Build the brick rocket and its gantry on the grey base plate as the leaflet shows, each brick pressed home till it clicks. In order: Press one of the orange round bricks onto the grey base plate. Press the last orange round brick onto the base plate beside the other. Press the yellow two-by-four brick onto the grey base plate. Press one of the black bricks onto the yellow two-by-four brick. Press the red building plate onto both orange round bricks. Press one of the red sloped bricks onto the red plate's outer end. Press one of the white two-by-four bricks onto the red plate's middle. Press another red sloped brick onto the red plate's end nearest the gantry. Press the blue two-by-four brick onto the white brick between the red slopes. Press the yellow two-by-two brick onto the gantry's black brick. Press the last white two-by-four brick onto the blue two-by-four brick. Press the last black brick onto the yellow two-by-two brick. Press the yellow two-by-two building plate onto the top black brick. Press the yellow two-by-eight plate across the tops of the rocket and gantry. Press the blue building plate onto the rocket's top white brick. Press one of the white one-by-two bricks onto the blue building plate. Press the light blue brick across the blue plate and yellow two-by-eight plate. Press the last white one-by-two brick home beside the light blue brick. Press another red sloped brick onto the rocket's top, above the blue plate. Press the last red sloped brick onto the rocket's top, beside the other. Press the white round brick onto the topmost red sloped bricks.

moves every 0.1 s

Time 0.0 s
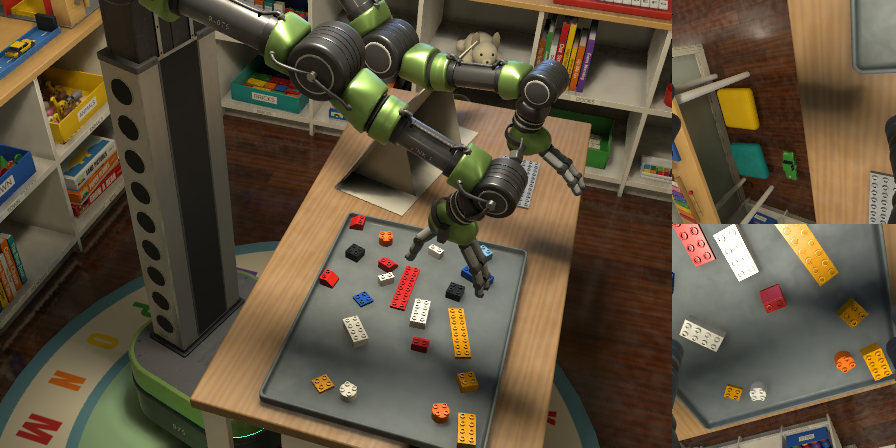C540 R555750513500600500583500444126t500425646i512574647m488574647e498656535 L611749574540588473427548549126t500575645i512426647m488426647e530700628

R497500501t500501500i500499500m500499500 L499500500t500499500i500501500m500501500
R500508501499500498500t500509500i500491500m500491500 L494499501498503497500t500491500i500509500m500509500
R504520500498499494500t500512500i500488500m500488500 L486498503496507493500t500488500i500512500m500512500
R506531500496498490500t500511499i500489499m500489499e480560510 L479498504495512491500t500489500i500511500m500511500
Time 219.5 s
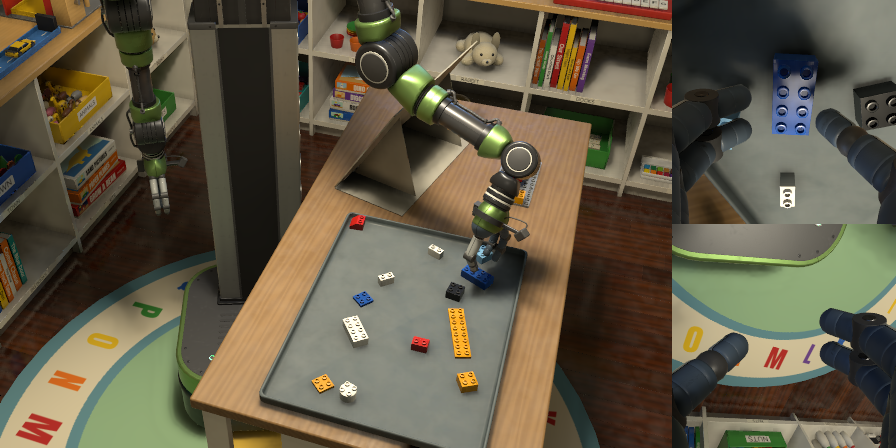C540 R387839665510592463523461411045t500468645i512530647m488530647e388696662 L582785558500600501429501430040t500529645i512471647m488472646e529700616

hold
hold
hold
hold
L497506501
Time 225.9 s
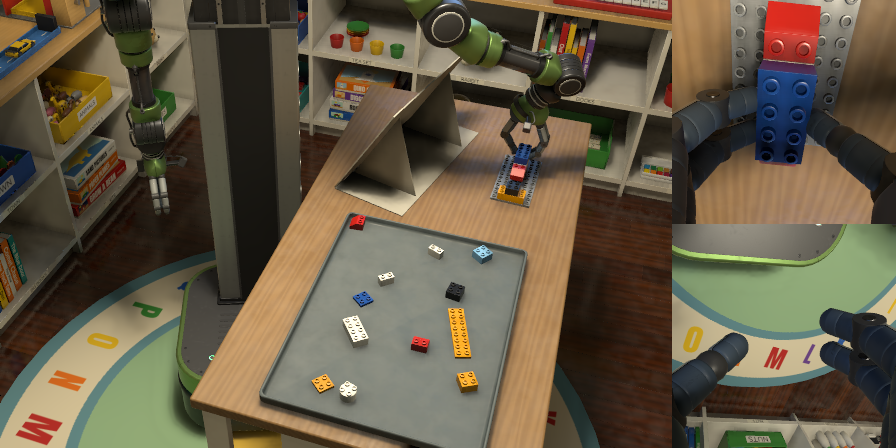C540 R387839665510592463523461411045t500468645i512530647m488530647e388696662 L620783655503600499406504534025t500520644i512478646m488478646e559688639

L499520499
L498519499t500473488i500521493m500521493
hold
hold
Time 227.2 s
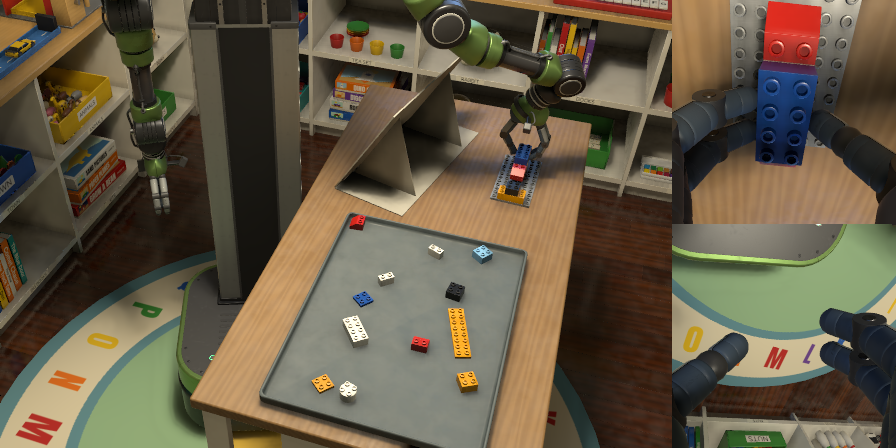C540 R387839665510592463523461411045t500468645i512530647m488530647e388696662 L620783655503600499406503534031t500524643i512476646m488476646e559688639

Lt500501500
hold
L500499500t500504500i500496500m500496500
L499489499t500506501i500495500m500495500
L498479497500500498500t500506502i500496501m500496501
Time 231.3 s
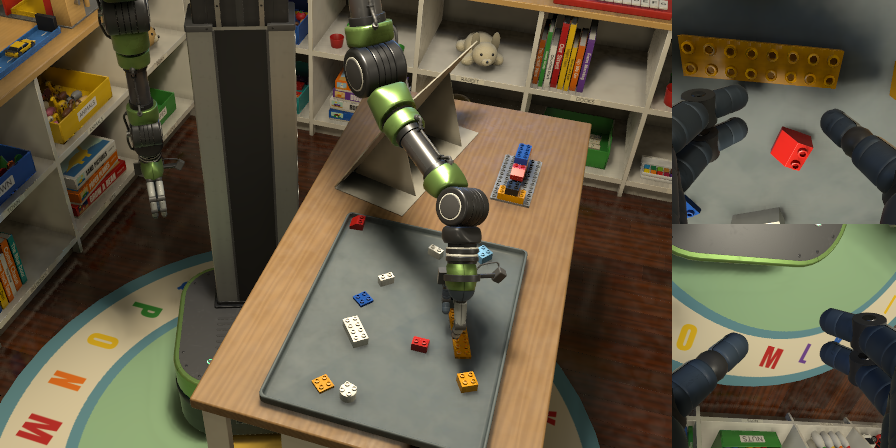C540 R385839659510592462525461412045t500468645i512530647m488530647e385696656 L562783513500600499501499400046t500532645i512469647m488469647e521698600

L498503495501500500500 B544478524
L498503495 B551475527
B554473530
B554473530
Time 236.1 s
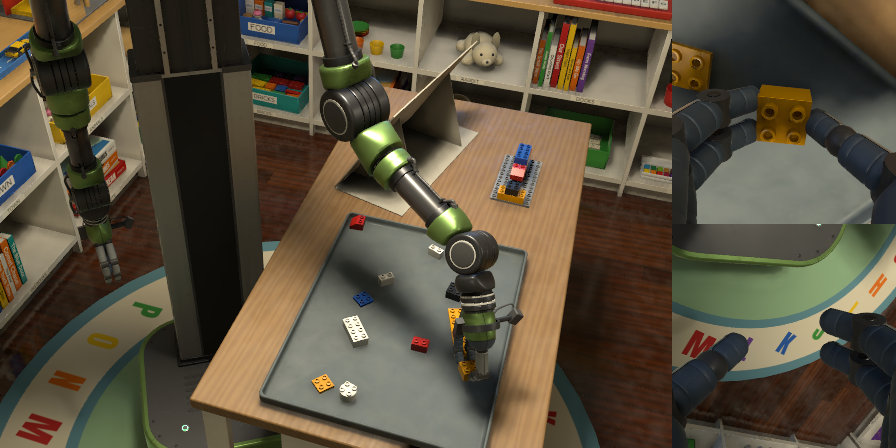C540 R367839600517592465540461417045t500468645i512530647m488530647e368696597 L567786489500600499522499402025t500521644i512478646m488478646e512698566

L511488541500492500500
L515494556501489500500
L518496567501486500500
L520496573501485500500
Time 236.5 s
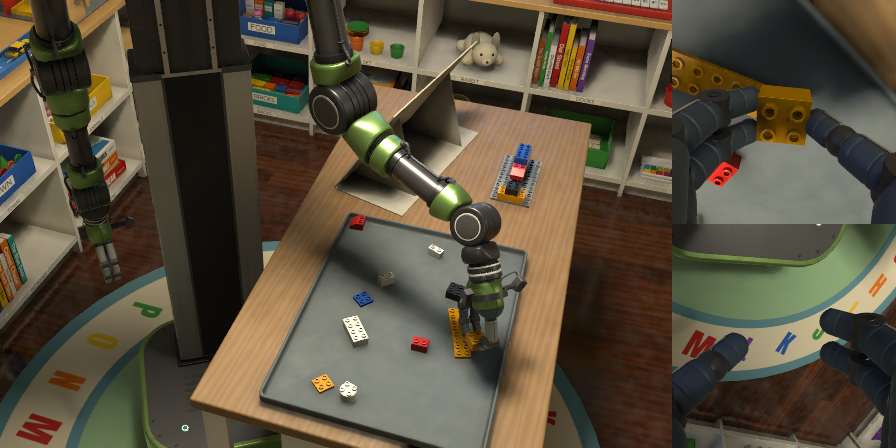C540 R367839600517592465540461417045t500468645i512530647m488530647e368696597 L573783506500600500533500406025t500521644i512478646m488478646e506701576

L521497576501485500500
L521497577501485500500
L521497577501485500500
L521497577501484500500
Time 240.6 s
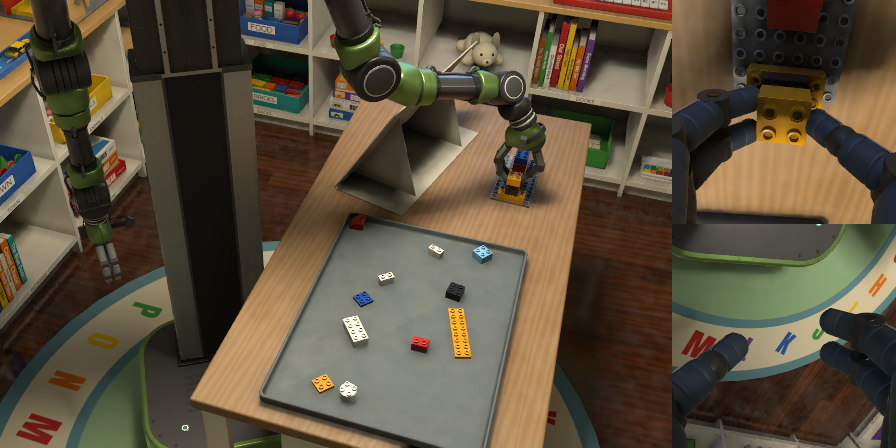C540 R367839600517592465540461417045t500468645i512530647m488530647e368696597 L611782628497600503594504465025t500521644i512478646m488478646e520698602

Lt500476490i500525490
hold
hold
L500502499
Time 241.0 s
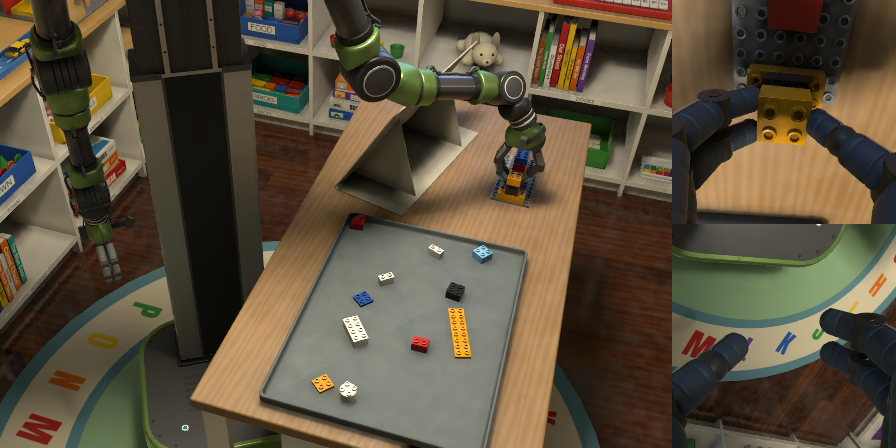C540 R367839600517592465540461417045t500468645i512530647m488530647e368696597 L610781628497600503594504465025t500521644i512479646m488479646e520698602

L500504499499499501500
L500505500
L500505500
L499506500
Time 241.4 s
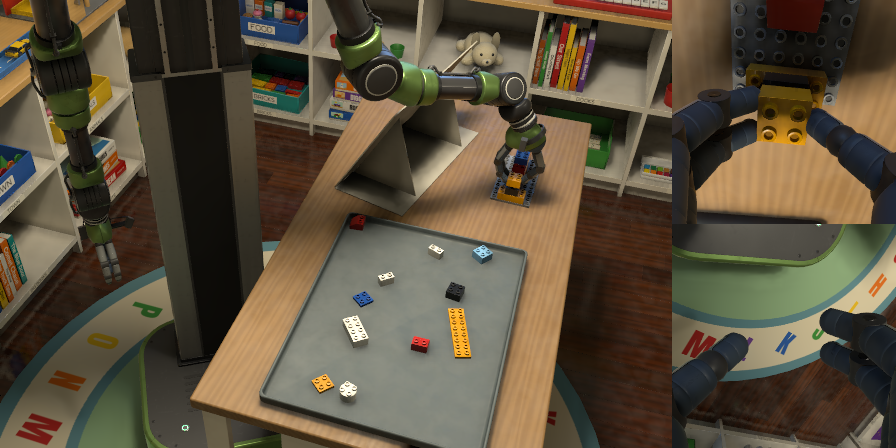C540 R367839600517592465540461417045t500468645i512530647m488530647e368696597 L611783628496600502594504466025t500521644i512479646m488479646e521698602

L499507499
L499508499
L499511499
L499513499
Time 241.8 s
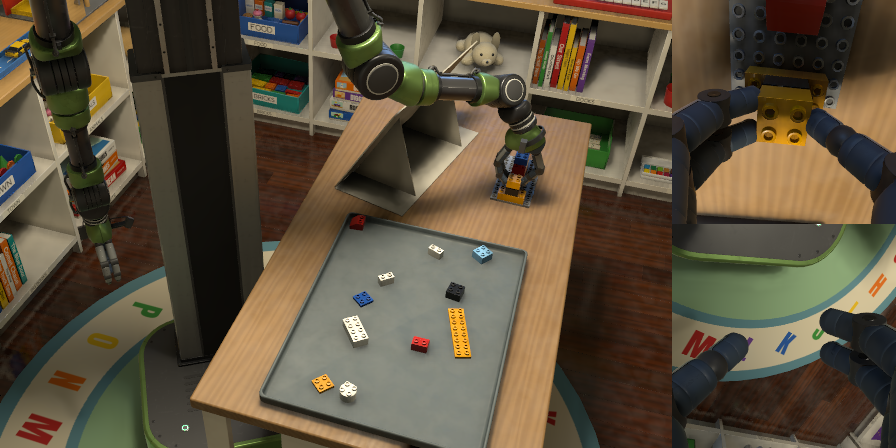C540 R367839600517592465540461417045t500468645i512530647m488530647e368696597 L611784628496600502594504466025t500521644i512479646m488479646e522698603

L499515499
L499513499500500500500
Lt500474488i500523492m500523492
hold
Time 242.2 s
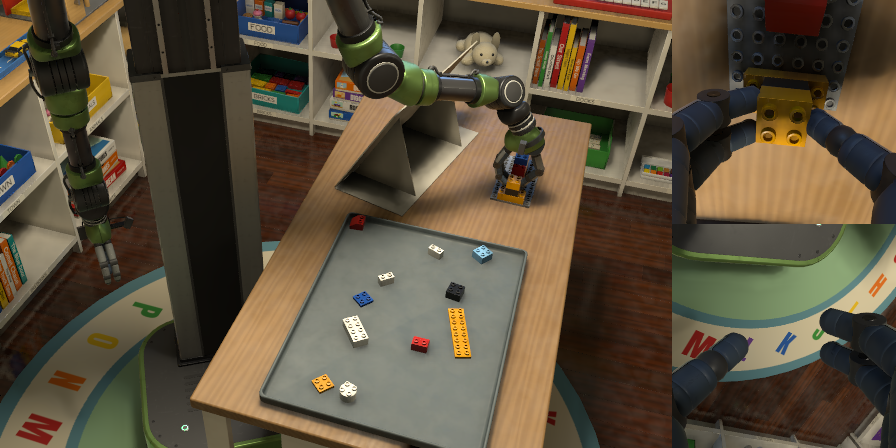C540 R366839600517592465540461417045t500468645i512530647m488530647e368696597 L611785628497600502594503466025t500520644i512478646m488478646e522697603

hold
L499506499
L498501499t500480492i500518494m500518494
Lt500493498i500506499m500506499
L499501499t500501500i500499500m500499500
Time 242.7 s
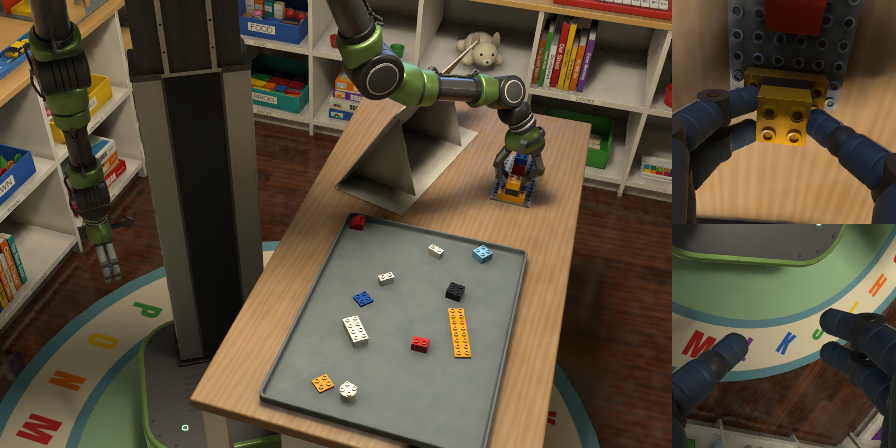C540 R367839600517592465540461417045t500468645i512530647m488530647e368696597 L611784628497600502594504466026t500521644i512478646m488478646e521698603

Lt500502500i500498500m500498500
Lt500503500i500497500m500497500
Lt500503500i500497500m500497500
L499501500t500503500
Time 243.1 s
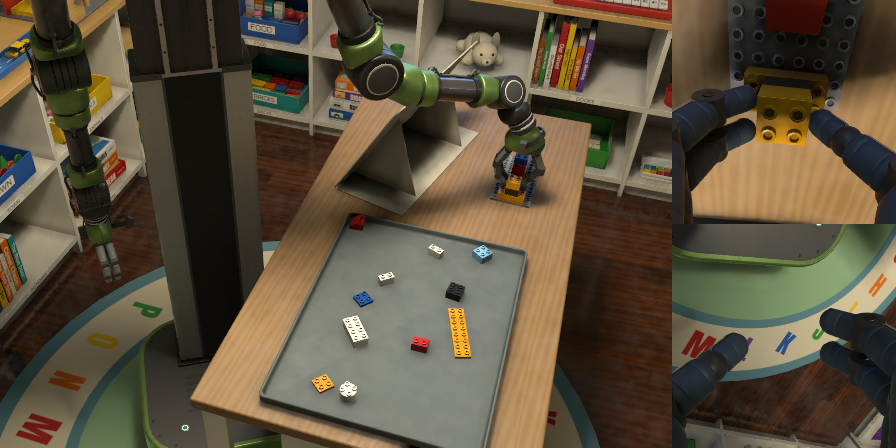C540 R367839600517592465540461417045t500468645i512530647m488530647e368696597 L611784628496600502594504466033t500524644i512475647m488475646e521698603

Li500497500m500498500
Lt500503501m500498500
hold
L499499499t500505501i500497500m500496500
L499489499m500497500
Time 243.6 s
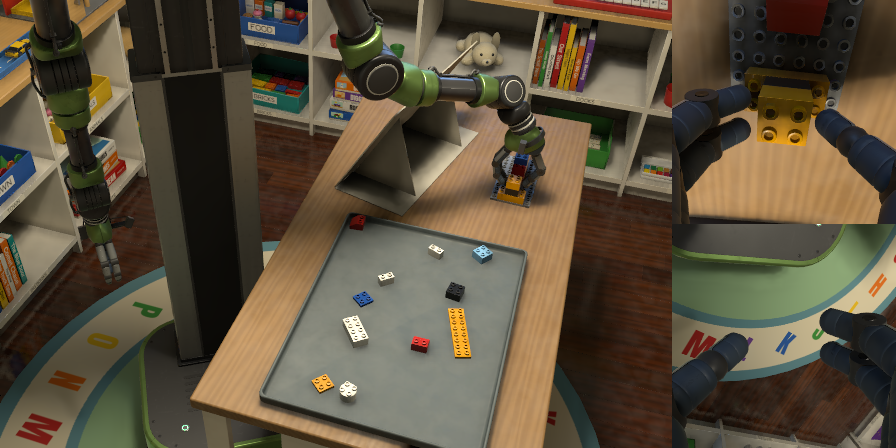C540 R367839600517592465540461417045t500468645i512530647m488530647e368696597 L610784628496600502594504466042t500530645i512471647m488471647e521698603

L498479497500502500500
L493477492500506500500
L486482483500510500500
L476491471500517500500
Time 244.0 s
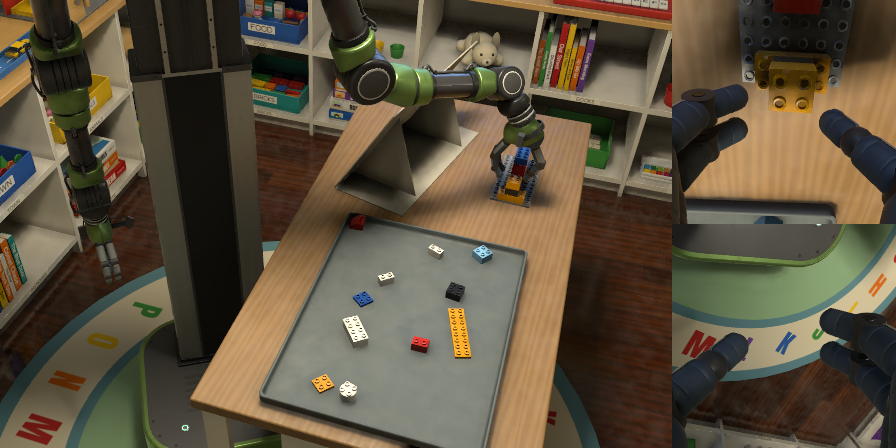C540 R367839600517592465540461417045t500468645i512530647m488530647e368696597 L608778625497600502591504459045t500531645i512470647m488469647e517699601

L467497460500524500500
L460501452499530500500t500501500
L456503447499533499500
L454504445499535499500
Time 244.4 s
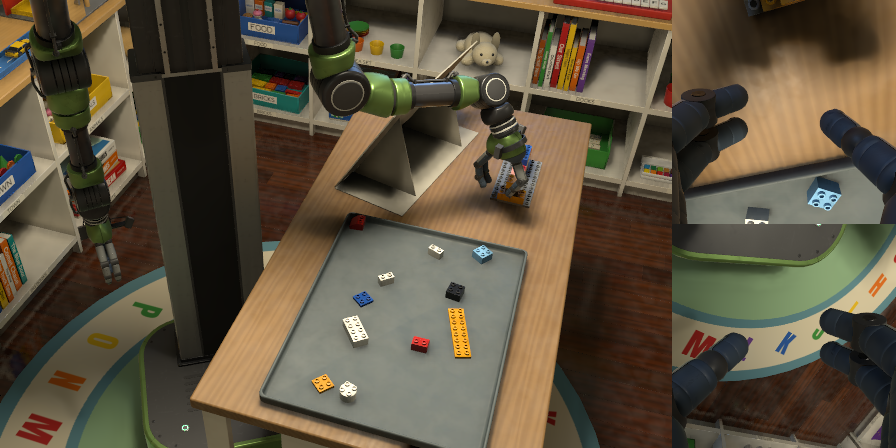C540 R367839600517592465540461417045t500468645i512530647m488530647e368696597 L595777610498600503574503432045t500532645i512470647m488469647e505702595

L453504444499535500500
L453504444499535500500
L453505444499535500500
L453505444499536500500
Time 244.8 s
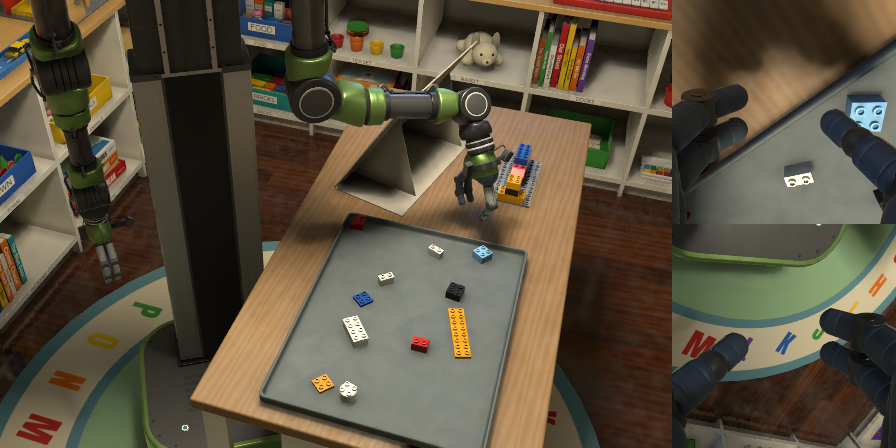C540 R367839600517592465540461417045t500468645i512530647m488530647e368696597 L579779593500600503542503409046t500532645i512470647m488469647e491704590

L453505443499536501500
L453504443499535501500
L453505444499535501500
L453505444498535501500
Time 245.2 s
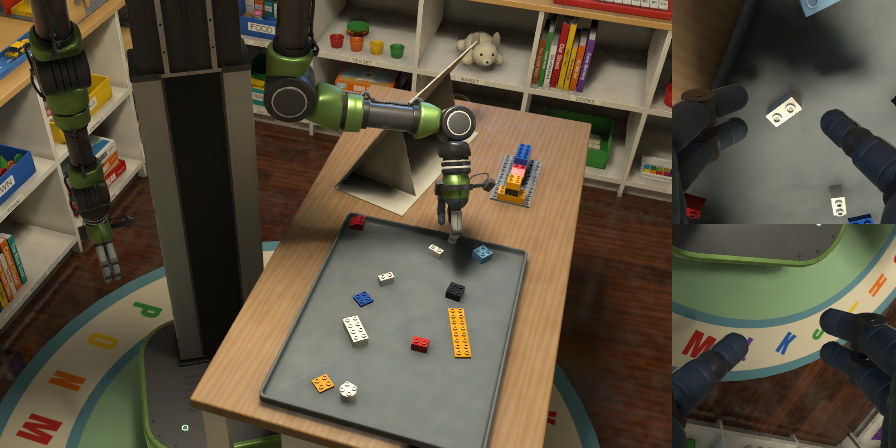C540 R367839600517592465540461417045t500468645i512530647m488530647e368696597 L564780575501600503503503400046t500532645i512469647m488469647e481703590

L453505444498535501500
L453505444498535501500
L453505444499535501500
L454505444499535501500
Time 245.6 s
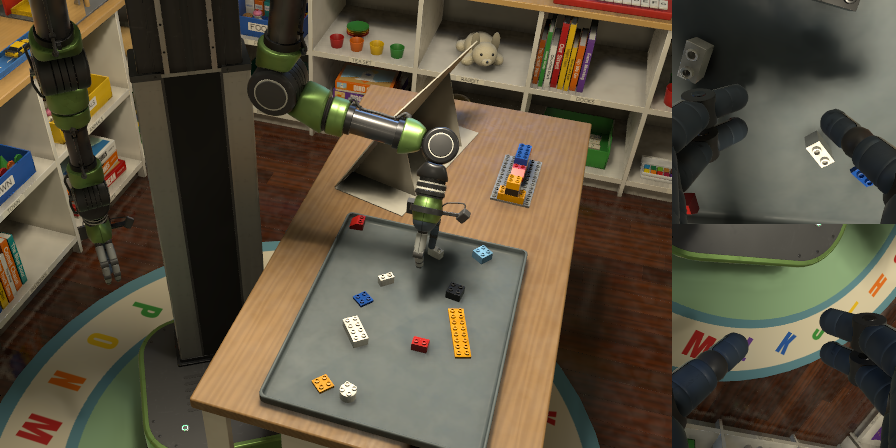C540 R367839600517592465540461417045t500468645i512530647m488530647e368696597 L548781557501600502465502407046t500532645i512469647m488469647e475702594

L453505444499535501500
L453505444499536501500
L453505444499536501500
L454505444499535501500
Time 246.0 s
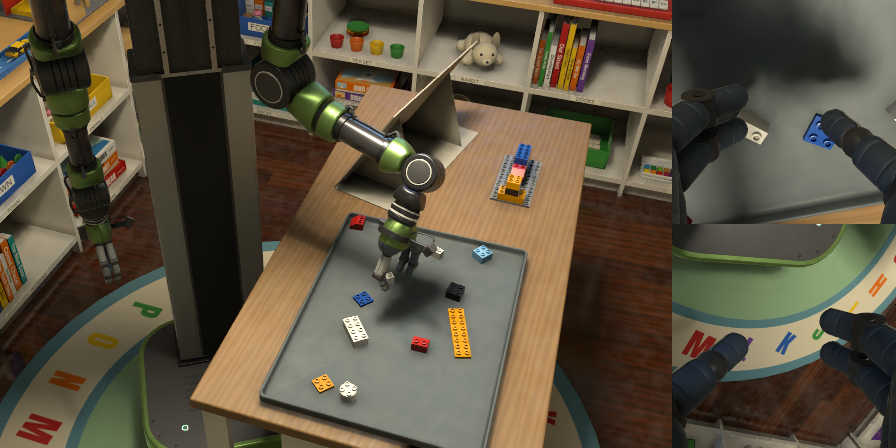C540 R367839600517592465540461417045t500468645i512530647m488530647e368696597 L533782540502600502431502428046t500532645i512469647m488469647e477702600

L454505444499535502500
L457505447499532502500
L461505452499529502500
L469508462499523501500
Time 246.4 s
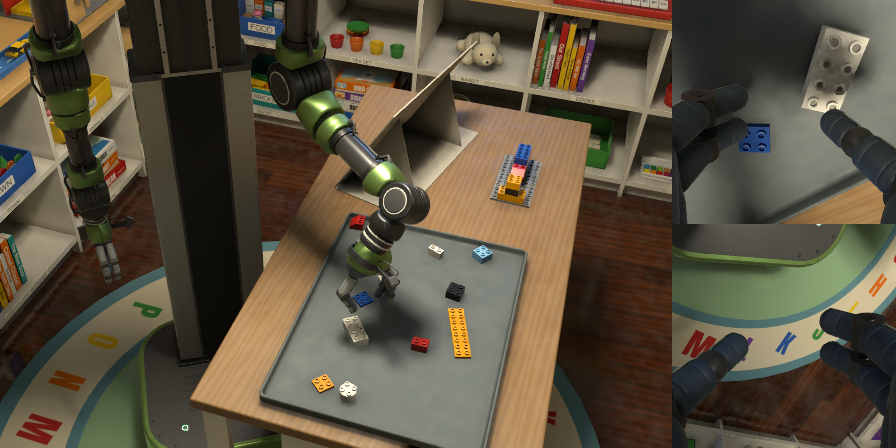C540 R367839600517592465540461417045t500468645i512530647m488530647e368696597 L519783524501600501410501457046t500532645i512469647m488469647e485703598

L478511472499517501500
L487510483499510501500
hold
hold
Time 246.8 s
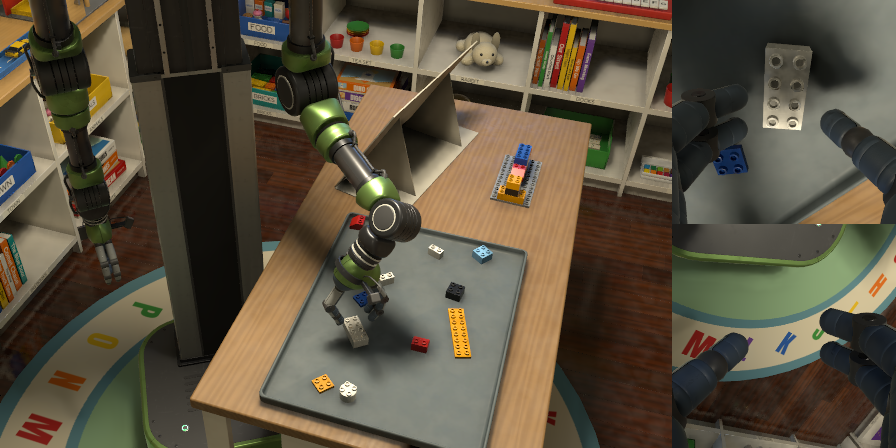C540 R367839600517592465540461417045t500468645i512530647m488530647e368696597 L514786518500600500405500467046t500532645i512469647m488469647e489703594

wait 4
L501502500
L501502501
hold
hold
hold
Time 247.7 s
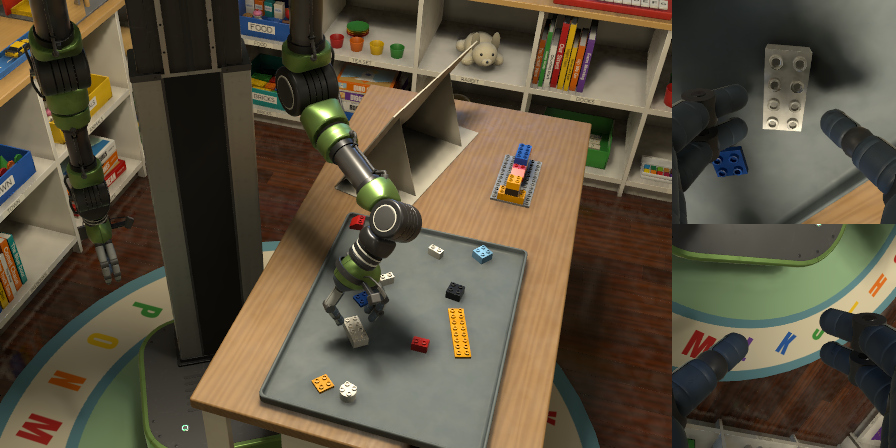C540 R367839600517592465540461417045t500468645i512530647m488530647e368696597 L514786518500600500405500467046t500532645i512469647m488469647e489704594

hold
L500506498500499500500
L501510497
L501515497500499500500
L501518497500499500500
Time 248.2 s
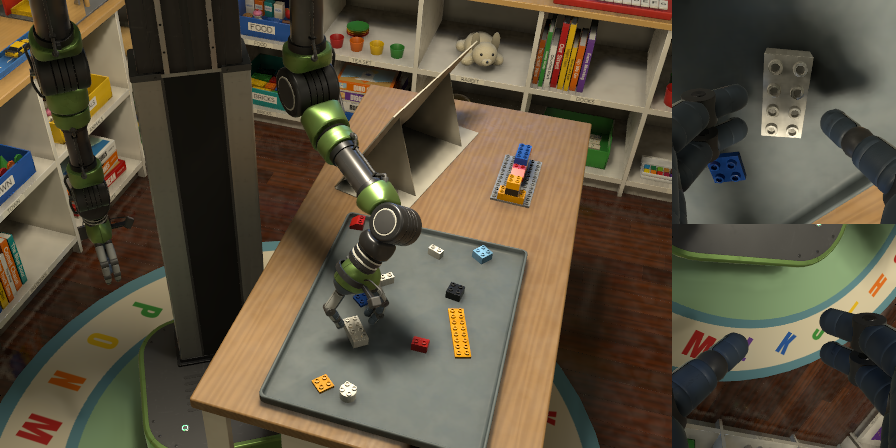C540 R367839600517592465540461417045t500468645i512530647m488530647e368696597 L514788518500600500406500467046t500532645i512469647m488469647e490704593

L500518498
L500516499t500496500i500504500m500504500
L500512500t500489500i500512500m500512500
Lt500489500i500512500m500512500
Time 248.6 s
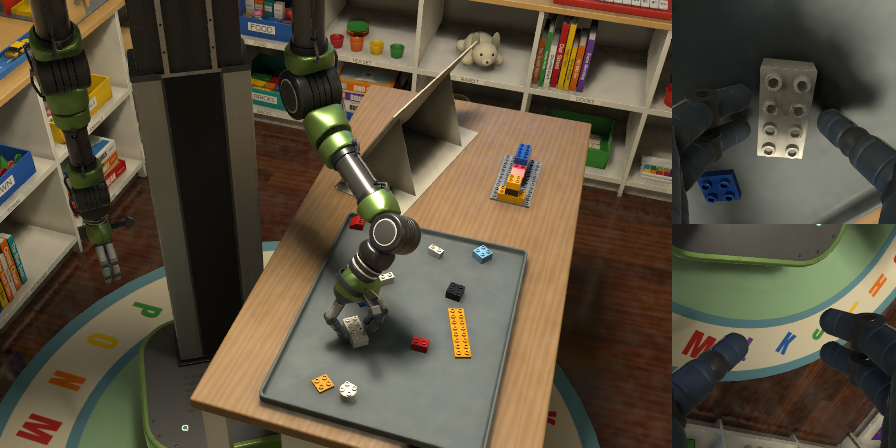C540 R367839600517592465540461417045t500468645i512530647m488530647e368696597 L514793517500600500406500466037t500528645i512473647m488473647e491704591

Lt500489500i500512500m500512500
Lt500496499i500504499m500503499
Lt500485494i500512495m500511495
L500503500t500475487i500520491m500519491
